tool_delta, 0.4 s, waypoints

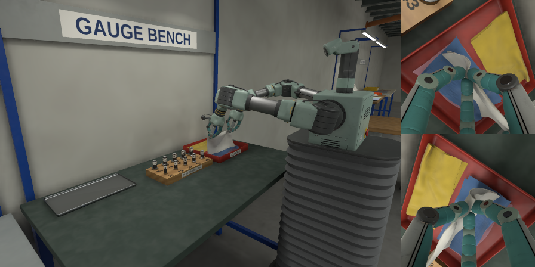R 195 385 1512, -29 92 26, 69 39 -61, 5, tips 0 -8 146, 9 7 147, -10 7 147. L 62 382 1360, -29 92 27, -69 -39 61, 4, tips 0 7 146, 10 -7 147, -9 -7 147. Base. Camera 1372, 0 26 97, 100 0 0

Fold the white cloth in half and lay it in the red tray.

R500476515506500500495t500505497i500497499m501498499 L500523516494500500496t500495497i499502500m501502500 B500500500
